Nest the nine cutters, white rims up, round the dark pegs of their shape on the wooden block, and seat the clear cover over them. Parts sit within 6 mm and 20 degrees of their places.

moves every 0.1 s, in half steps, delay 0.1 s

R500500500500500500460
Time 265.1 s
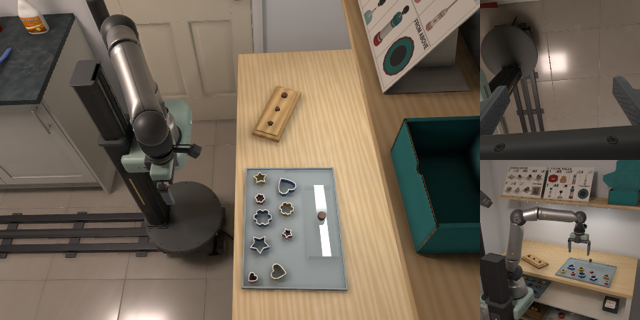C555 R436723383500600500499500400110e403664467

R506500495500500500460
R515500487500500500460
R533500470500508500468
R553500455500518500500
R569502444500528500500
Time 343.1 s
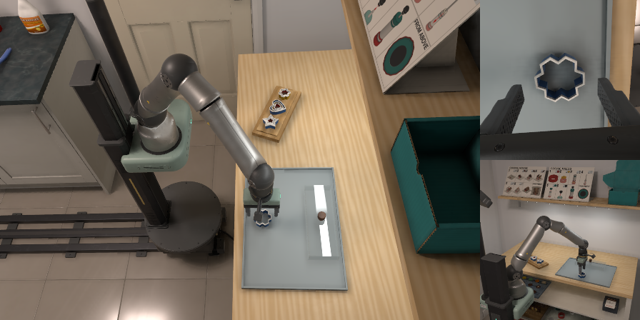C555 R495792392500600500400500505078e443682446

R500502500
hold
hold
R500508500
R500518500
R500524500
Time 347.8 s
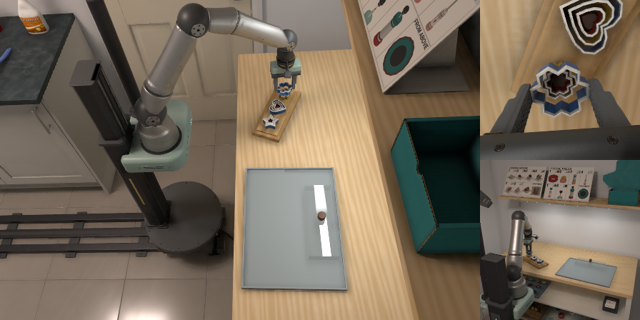C555 R522784528499600500401499489059e449680498

R500504503
hold
R500500500
hold
R500500500
R500506500
R500514500498498499500
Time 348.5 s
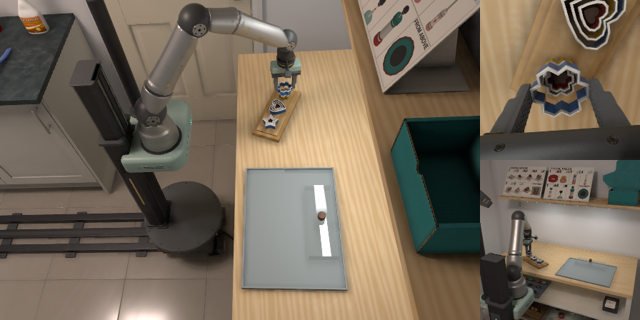C555 R522785528500600500401500489059e450680499

R500516500
R500516500
R501516498
R500518500
R500518500
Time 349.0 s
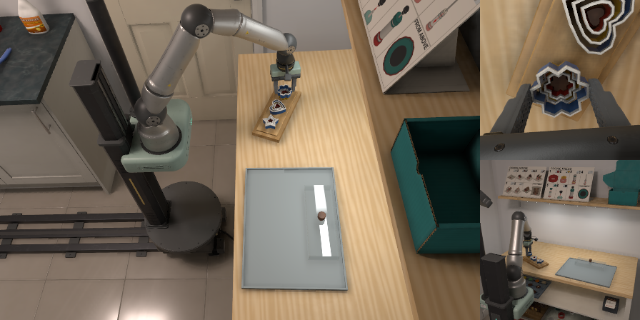C555 R522789528500600500401500488059e452681500

R500516500
R500512500
R500508500
hold
hold
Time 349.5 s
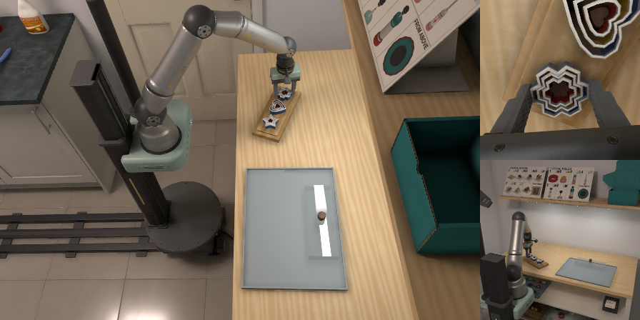C555 R522793528500600500401500488059e453683500

hold
R500500500500500500513
hold
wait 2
R501494498
R500480497
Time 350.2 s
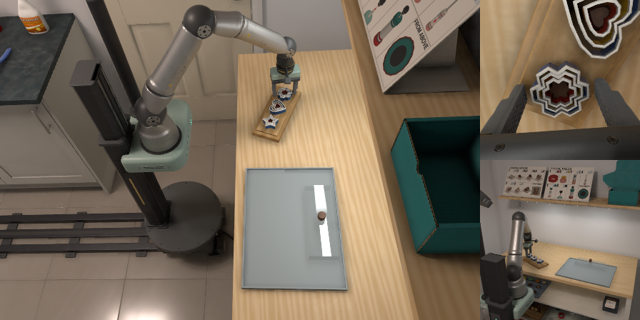C555 R522793528500600500401500488072e453683500

R502462484
R506448459
R510452432500498500500
R511470410500494500500
R514488400502490501500
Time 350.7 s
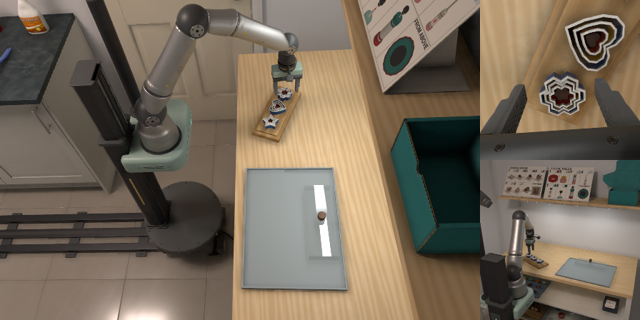C555 R523783519500600500401500488072e449679495

R515496395502488501500
R515500393500488500500
R515500393498490499500e506502454
R515500395500490500500
R515500395500488500500
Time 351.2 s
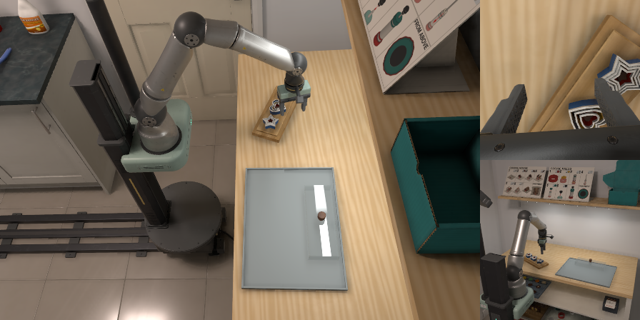C555 R528781490500600500403500477072e449678483

R515500395500488500500
R514500394500490500500
R515502393500490500500
R515500395498488499500
R515500395498488499500
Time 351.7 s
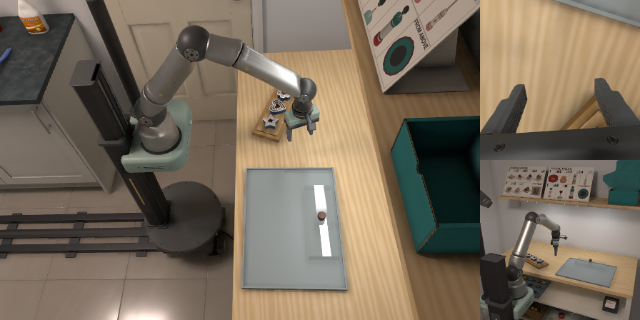C555 R531781463500600501405500468072e452681471

R515500395499490502500
R515502393499490502500
R517500394500488500500
R515498395500488497500
R515500395498488499500
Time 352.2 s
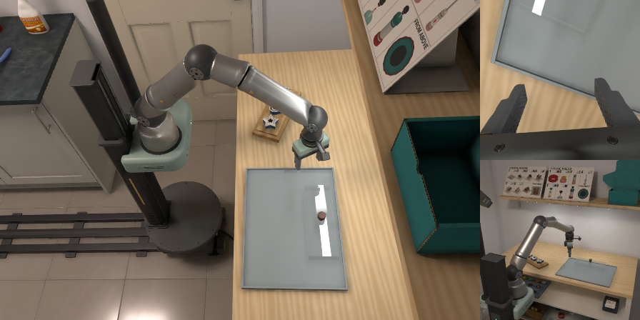C555 R536781434500600500409500458072e458688458

R515500395500490500500
R517502394500490500500
R513502399500490500500
R511502410498492499500
R510504425498494499500
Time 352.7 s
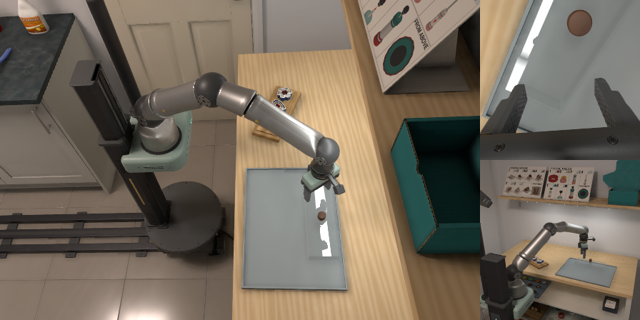C555 R540781401500600501415500447072e464701443

R509506443
R507508462
R503508482
R501506493
hold
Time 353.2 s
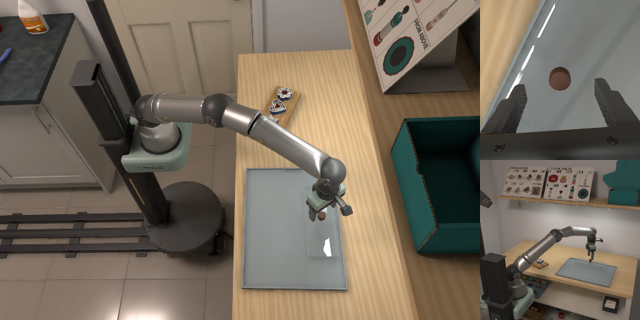C555 R542783388500600500417500445072e467712436

hold
hold
R502512501500500500478
R502524501
R500532503
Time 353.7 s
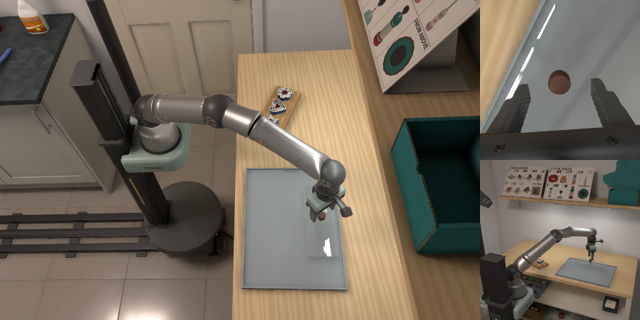C555 R543785387500600500417500445051e467712435

R500532500
R500526500
R500516500
R500506500
R500502500
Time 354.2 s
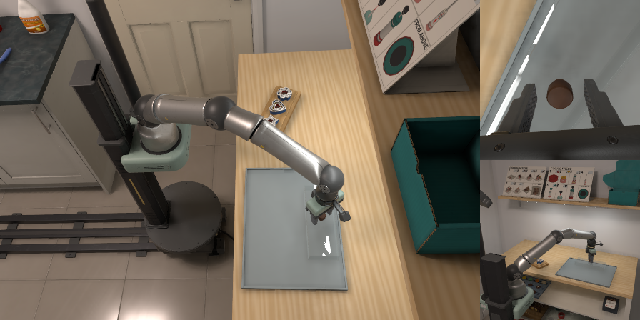C555 R543792387500600500417500445050e468714435

hold
hold
R500500500500500500460
R500500500500500500460
R500500500500500500460
R500500500500500500490
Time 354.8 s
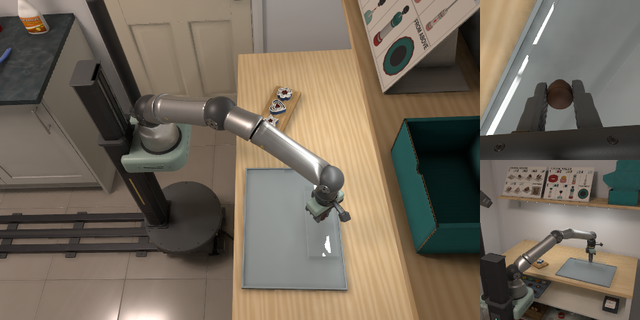C555 R543792387500600500417500445025e468714435

R500498500500500500490
R500486500500500500490e494496495
R499472504
R492460527
R489454557500502500500
R483466581500504500500
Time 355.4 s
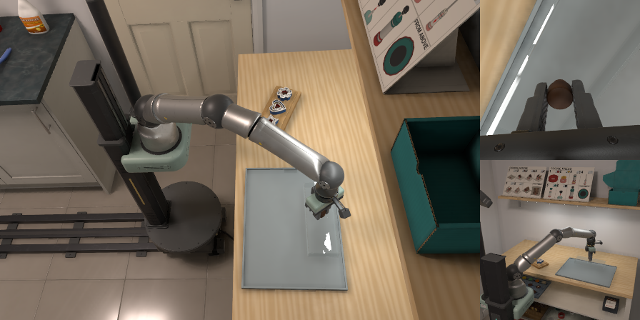C555 R542787390500600500417500445025e466710436

R478486594500508500500
R476496600502510501500
R477498601502510501500
R477496601500510500500
R477492601500508500500
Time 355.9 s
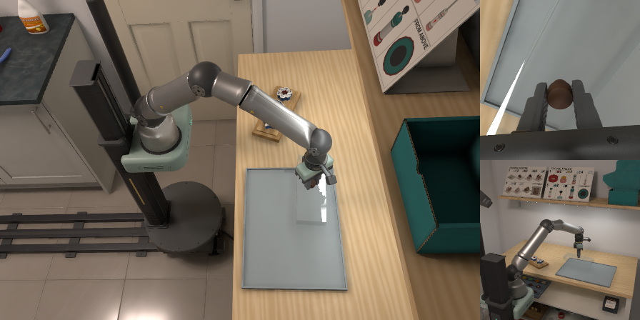C555 R537782413500600500413500451025e459692451

R477482598502508501500
R478474597502510501500
R477470598500510500500
R477472598500510500500
R477482598502510501500
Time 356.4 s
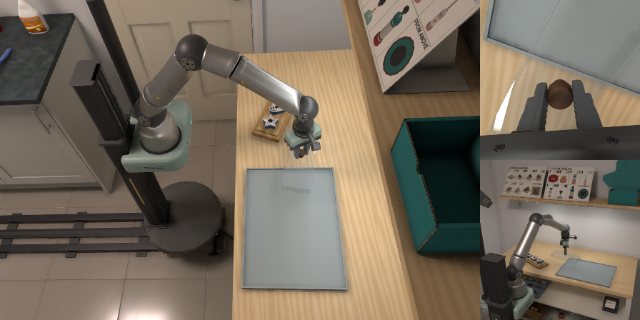C555 R530778441500600500409500459025e450680466

R478494600502510501500
R477498601500510500500
R477498601500508500500
R477498601500508500500e481488528
R477500601502510501500
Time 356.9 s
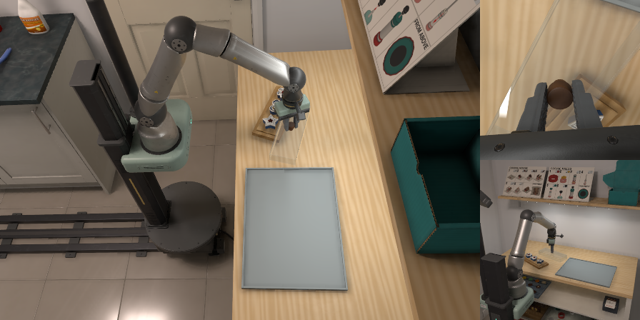C555 R523775472501600500405500469025e443674477

R476498600502510501500
R477498598500510500500
R480500591500508500500
R483502578500504500500
R486504560500502500500
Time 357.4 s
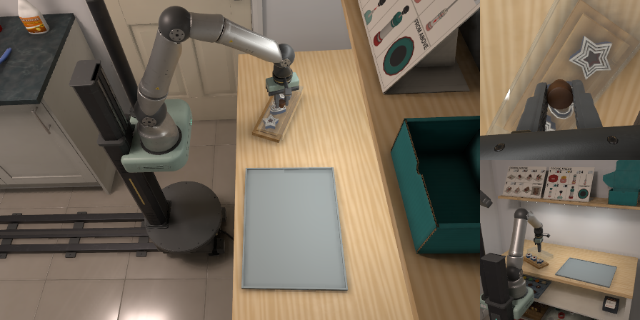C555 R517775499500600500402500478025e439672485

R490506545
R495508526
R497506510
hold
R499500502
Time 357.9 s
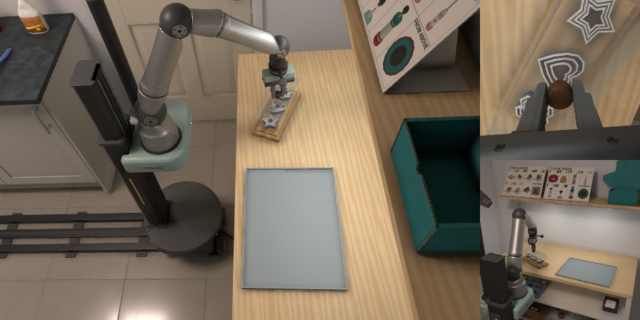C555 R514777510500600500402500479025e439672489

hold
hold
R501508498
R501518498
R500526500500502500500
R500528500
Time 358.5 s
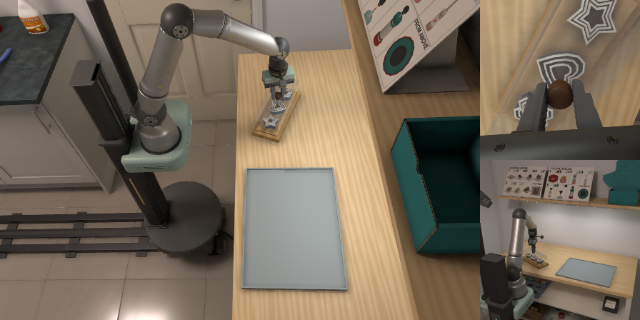C555 R514779510500600500402500479025e440673489

R500522500
R500516500
R499514502
R500512500
R500510500
